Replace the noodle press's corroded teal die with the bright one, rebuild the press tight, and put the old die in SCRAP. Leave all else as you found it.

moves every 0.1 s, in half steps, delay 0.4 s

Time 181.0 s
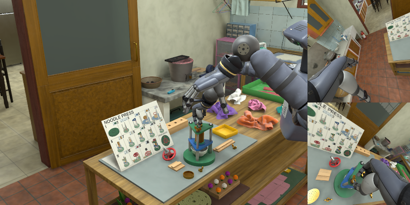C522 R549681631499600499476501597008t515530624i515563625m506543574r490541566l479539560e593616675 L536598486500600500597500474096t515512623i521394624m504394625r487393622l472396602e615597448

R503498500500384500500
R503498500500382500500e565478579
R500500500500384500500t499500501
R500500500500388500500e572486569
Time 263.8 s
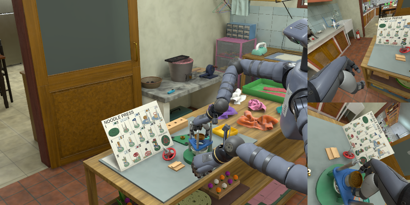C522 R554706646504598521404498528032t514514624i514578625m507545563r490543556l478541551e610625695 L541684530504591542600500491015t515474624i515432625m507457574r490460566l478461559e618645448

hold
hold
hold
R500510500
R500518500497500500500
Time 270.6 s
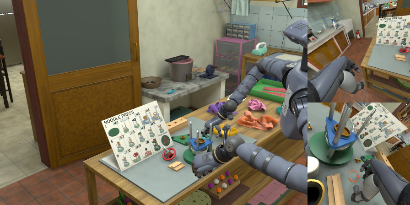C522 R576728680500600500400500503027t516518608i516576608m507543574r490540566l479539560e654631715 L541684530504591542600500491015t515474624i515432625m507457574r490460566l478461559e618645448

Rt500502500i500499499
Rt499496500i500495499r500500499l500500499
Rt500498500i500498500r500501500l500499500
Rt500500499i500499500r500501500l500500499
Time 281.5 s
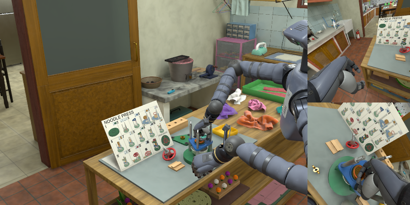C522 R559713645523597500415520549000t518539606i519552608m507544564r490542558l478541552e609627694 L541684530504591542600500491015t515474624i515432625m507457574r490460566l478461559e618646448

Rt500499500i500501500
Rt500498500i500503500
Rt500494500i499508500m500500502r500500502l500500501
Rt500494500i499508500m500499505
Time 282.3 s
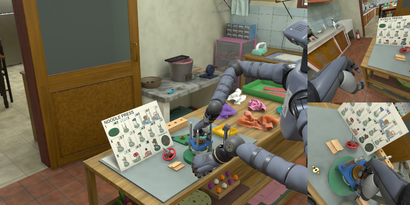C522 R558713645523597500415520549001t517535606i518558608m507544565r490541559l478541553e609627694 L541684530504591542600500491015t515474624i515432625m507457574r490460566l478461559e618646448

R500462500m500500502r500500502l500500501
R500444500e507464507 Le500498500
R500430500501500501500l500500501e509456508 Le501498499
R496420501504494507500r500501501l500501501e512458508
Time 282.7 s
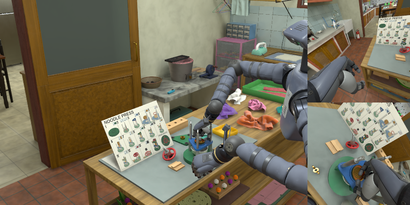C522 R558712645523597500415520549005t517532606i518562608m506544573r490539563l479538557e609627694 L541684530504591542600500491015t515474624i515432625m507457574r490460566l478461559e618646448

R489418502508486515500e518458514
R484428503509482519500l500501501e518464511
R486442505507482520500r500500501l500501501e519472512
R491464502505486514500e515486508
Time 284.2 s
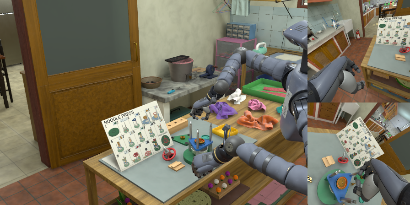C522 R554683646504599510406500535006t517532606i518562608m506544574r491540566l478539559e616611699 L541684530504591542600500491015t515474624i515432625m507457574r490460566l478461559e618646447

Rt498484498
Rt498494498
hold
R503498500t499508501i500496501
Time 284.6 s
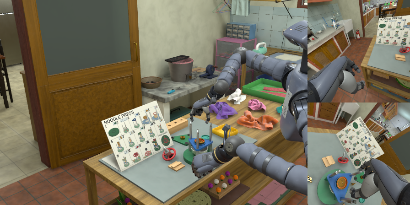C522 R554683646504599510406500535050t517504625i515594626m506544574r491540566l478539559e616611699 L541684530504591542600500491015t515474624i515432625m507457574r490460566l478461559e618646447

R510488502500506500500t499517502i500489502
R521480503499516501500t500516501i500488501
R545480503497532503500t500512500i500487500
R571488504496546504500t500511500i500489500
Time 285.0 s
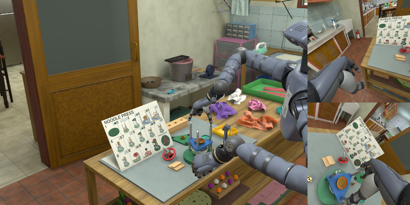C522 R554683646504599510406500535071t515489623i515605624m506544574r491540566l478539559e616611699 L541684530504591542600500491015t515474624i515432625m507457574r490460566l478461559e618646447

R590506505494558505500i500489500e500510503
R599528506493566507500t500507500i500497500r500501499e493522501
R589554504494560505500t500502500i500498500r499500500e485542495
R572578503496548504500i500498500e482562492
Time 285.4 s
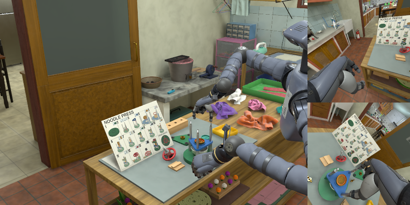C522 R559679646504600508412500547046t515506624i515591625m506544574r491540566l478539559e617611700 L541684530504591542600500491015t515474624i515432625m507457574r490460566l478461559e618646447

R542594503499530501500t501504500i501492500m500500498r500500498l501500498e484566491
R517600501500512500500t500500499i500498500m500500501r500501500l501500500e484562485
R506592500t500499500m500500501r500500501e488552487
R503578500e492542488
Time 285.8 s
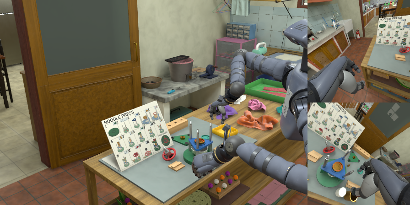C522 R579685647501600501441500581034t515515625i515583625m506544574r490540566l478539559e616616700 L541684530504591542600500491015t515474624i515432625m507457574r490460566l478461559e618645448

R500562500e495534491
R500546500e496524493
R500532500
R501522499
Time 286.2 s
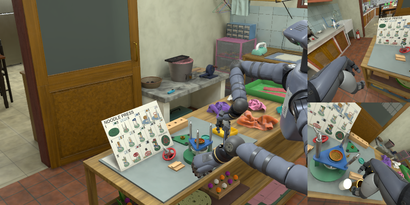C522 R584706647500600500453500588031t515515624i515579626m506544574r490540566l479539559e613629697 L541684530504591542600500491015t515474624i515432625m507457574r490460566l478461559e618645447

R501510501
hold
R500500500
hold
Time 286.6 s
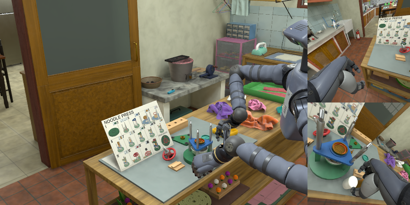C522 R584717647500600500452500588033t515514625i515580625m506544574r490540566l479539559e612635695 L541684530504591542600500491015t515474624i515432625m507457574r490460566l478461559e618645448

hold
hold
hold
hold
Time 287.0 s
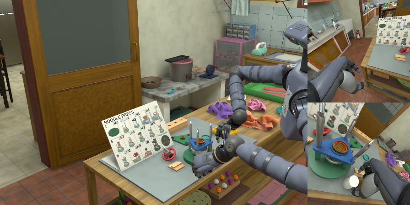C522 R585718647500600500452500588033t515514625i515580625m506544574r490540566l479539559e612636695 L541684530504591542600500491015t515474624i515432625m507457574r490460566l478461559e618645448

hold
R503516500
R506532500
R504532499
R501522499
R500512500
R500504500
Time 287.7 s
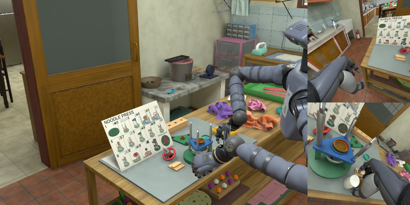C522 R585721647500600500452500588033t515514625i515580625m506544574r490540566l479539559e612637695 L541684530504591542600500491015t515474624i515432625m507457574r490460566l478461559e618645447

hold
hold
Rt500504500i500496500
Rt500505500i500495500
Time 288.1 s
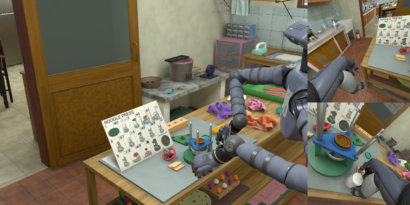C522 R585725647500600500452500588033t515514625i515580625m506544574r490540566l479539559e612641694 L541684530504591542600500491015t515474624i515432625m507457574r490460566l478461559e618645447

Rt500505500i500495500
Rt500505500i500495500
Rt500504500i500495500
Rt500504500i500495500
Rt500501500i500498500
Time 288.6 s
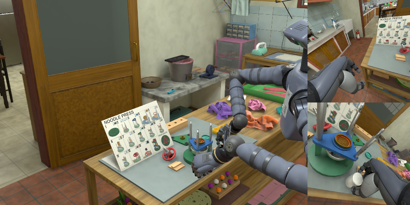C522 R585725647500600500452500588028t515518625i515576626m506544574r490540566l479539559e612641694 L541684530504591542600500491015t515474624i515432625m507457574r490460566l478461559e618645447

Rt500507499i500493499m500500499r500501499l500500499
Rt501512497i502488497m500500497r500500497l500500497
Rt501515496i502485496
R500498500t501514497m500500497r500500497
R500490500t501516497i501485497m500500497r500500497l501501498
R500480500m500500497r500500497l501501498e498484504
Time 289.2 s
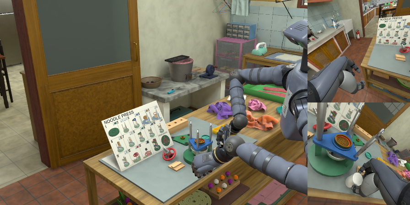C522 R585725647500600500452500588022t515521625i515572626m506544574r490540566l479539559e612641694 L541684530504591542600500491015t515474624i515432625m507457574r490460566l478461559e618645447

R500460500m500500497r500500497l501501498e499472508
R500438500m500500497r500500497l500500498e503464513
R500416500e509454519
R500398500m500500497r500501497l500500498e509444516
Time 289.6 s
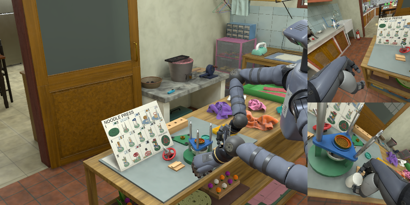C522 R585724647500600500452500588021t515522624i515571625m506544570r490540562l479540556e612640694 L541684530504591542600500491015t515474624i515432625m507457574r490460566l478461559e618645447

R500386500e510436515
R500382500e513432515 Le500500500
R490382501500494500500m500501498r500501499l500501499e518418514
R476388500500484500500e522406510
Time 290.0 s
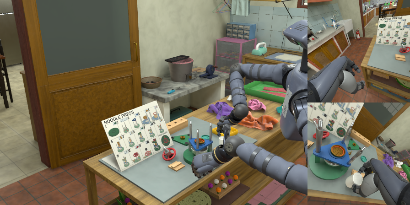C522 R585708647500600500452500588021t515522624i515571626m506544566r490540559l479540553e613633697 L541684530504591542600500491015t515474624i515432625m507457574r490460566l478461559e618645447

R453398499500466500500e532416509
R431414497500450500500r499502499
R408452496500434500500
R397496498500426500500
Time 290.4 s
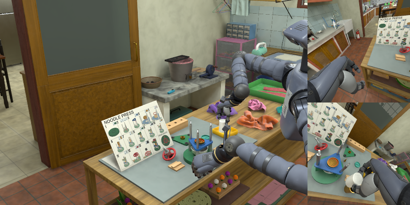C522 R584682647499600500449500586021t515522624i515571626m506544564r490541557l478541552e616617700 L541684530504591542600500491015t515474624i515432625m507457574r490460566l478461559e618645447

R408544502500436500500
R429580501501450501500
R460594500500470503500
R484590500499486501500
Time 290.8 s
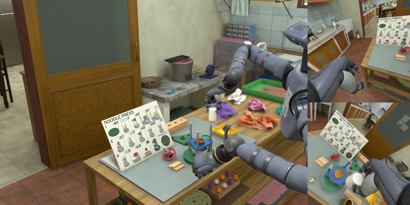C522 R567668646500600500419500558021t515522624i515571626m506545563r490543556l478542551e623604703 L541684530504591542600500491015t515474624i515432625m507457574r490460566l478461559e618645447

R497576500
R501560499
R501542499
R500526500e496506498
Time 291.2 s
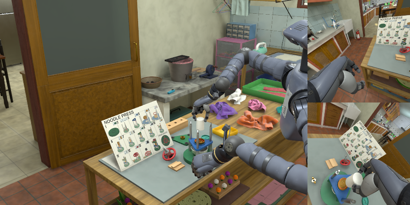C522 R554684647500600500405500530021t515522624i515571626m506545563r490543556l478542551e623613704 L541684530504591542600500491015t515474624i515432625m507457574r490460566l478461559e618645447

R500512500
hold
hold
hold
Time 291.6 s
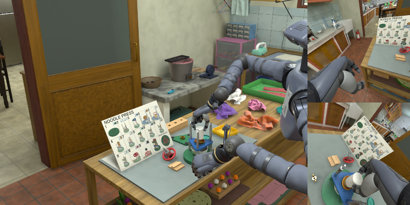C522 R554695647500600500404500529021t515522624i515571626m506545563r490543556l478542551e621621704 L541684530504591542600500491015t515474624i515432625m507457574r490460566l478461559e618645447

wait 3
R501508499501500501500
R501516499
R501516499499500501500
R500512500
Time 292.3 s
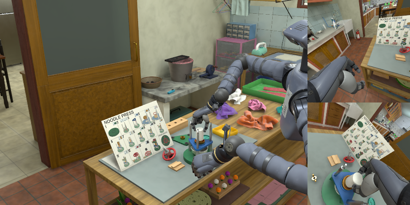C522 R554696646500600500404500529021t515522624i515571626m506545563r490543556l478542551e620621703 L541684530504591542600500491015t515474624i515432625m507457574r490460566l478461559e618645447

R500508503
R501506501
R501504499
hold
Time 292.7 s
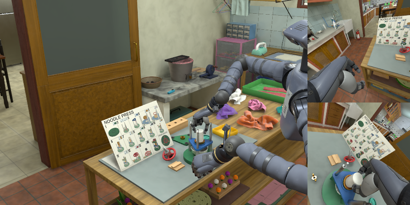C522 R554699646499600500404499529021t515522624i515571626m506545563r490543556l478542551e620623703 L541684530504591542600500491015t515474624i515432625m507457574r490460566l478461559e618645447

R500500500
Rt500515497
Rt500511498i502488498
Rt500504499i501496499
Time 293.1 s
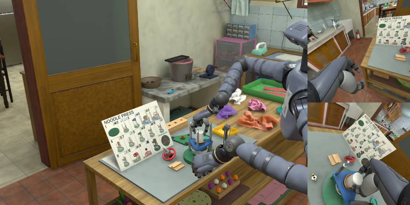C522 R554700646499600500404499529021t515522624i515571626m506545563r490543556l478542551e620624703 L541684530504591542600500491015t515474624i515432625m507457574r490460566l478461559e618645447

Rt500499500i500501500
Rt500498500i499502500
Rt501497500i500503500
Rt500496500i500504500
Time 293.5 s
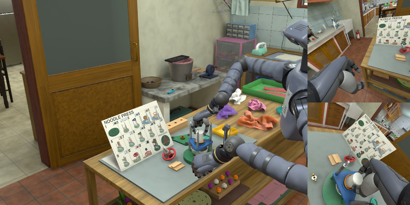C522 R554700646499600500404499529021t515522624i515571626m506545563r490543556l478542551e620624703 L541684530504591542600500491015t515474624i515432625m507457574r490460566l478461559e618645447

Rt500490500i500510500m500499505r500498504l500499502
Rm500498507r500499504l501498505
Rt500494500m500498508r500498507l500499504
Rm500500506
R500498500m500501504r500500503l500500502
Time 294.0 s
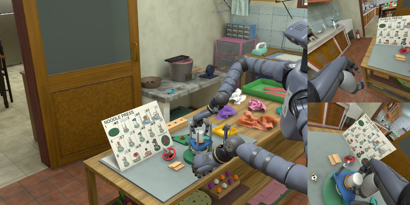C522 R554700646499600500404499529028t515517624i515576626m506545563r490543556l478542551e620624703 L541684530504591542600500491015t515474624i515432625m507457574r490460566l478461559e618645447

R500484500r500500502
R500468500r500500502
R496452501m500500501r500500502l500500502
R493436504500502500500e505460503
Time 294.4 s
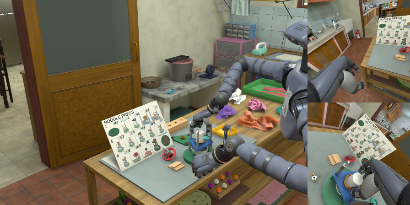C522 R554700646499600500404499529039t515510624i514584626m506543572r490540563l478540556e620624703 L541684530504591542600500491015t515474624i515432625m507457574r490460566l478461559e618645447

R494420511500514500500r500500501l501500501 Le501506501
R504414520500532500500l501500501
R541438528500556497500e506472500
R576468534501576499500l500499501e501478499
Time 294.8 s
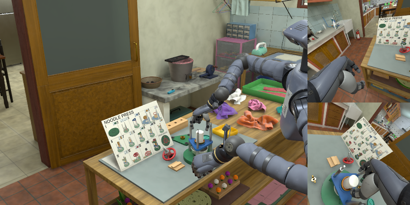C522 R553692647499600500404499529039t515510624i514584626m506544574r490541565l478540558e621621704 L541684530504591542600500491015t515474624i515432625m507457574r490460566l478461559e618645447

R596508533501578499500e499502499
R598540526500570500500e498524504
R591562521499558499500e497540500
R584576516500550497500e497550503
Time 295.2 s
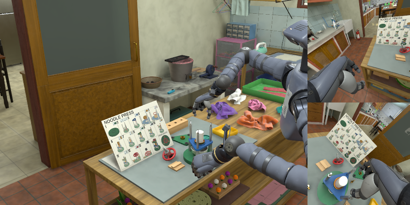C522 R558677652499600500418499558039t515510624i514584626m506544574r490541566l479540559e623612704 L541684530504591542600500491015t515474624i515432625m507457574r490460566l478461559e618646448

R574584512501540499500e495556497
R562582507501528499500e496554496
R549578502500518497500e497548497
R540570500500512500500e499544496
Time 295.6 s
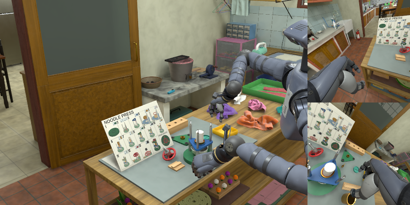C522 R579686657499600500456500590039t515510624i514584626m506544574r490540566l478539560e623616705 L541684530504591542600500491015t515474624i515432625m507457574r490460566l478461559e618646448

R528558499500508500500e498536494
R520544498
R511532498
R507522499
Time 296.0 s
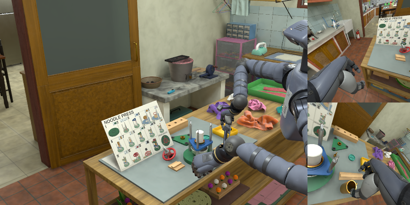C522 R592704658500600500474500597039t515510624i514584626m506544574r490540566l478539560e622628704 L541684530504591542600500491015t515474624i515432625m507457574r490460566l478461559e618646448

R503510500
hold
hold
hold
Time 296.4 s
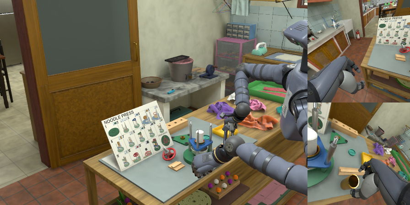C522 R596713658500600500477500597039t515510624i514584626m506544574r490540566l478539560e622635703 L541684530504591542600500491015t515474624i515432625m507457574r490460566l478461559e618646448

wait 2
R501516499500502500500
R501532499
R500532500
R500524500
R500512500
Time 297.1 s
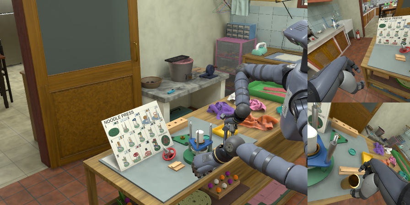C522 R596714658500600500477500597039t515510624i514584626m506544574r490540566l478539560e622635703 L541684530504591542600500491015t515474624i515432625m507457574r490460566l478461559e618646448

hold
hold
R500500500t500504500i500496500
hold
